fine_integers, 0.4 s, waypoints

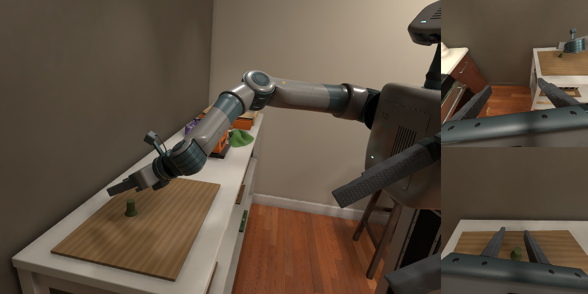R 883 -15 964, 76 -36 -53, -43 -90 0, 52. L 471 459 1183, 78 -9 -62, -10 -100 2, 128. Base. Camera 649 695 1356, -6 -94 -34, -100 4 6
88281,-1482,96380,25149,-5717,13893,5160,47098,45856,118318,27713,-1264,13479,12800,0,0,0

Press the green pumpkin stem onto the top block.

83427,-1105,96672,25427,-5509,13744,5160,47078,45863,118328,27713,-1273,13499,12800,13,-22,2
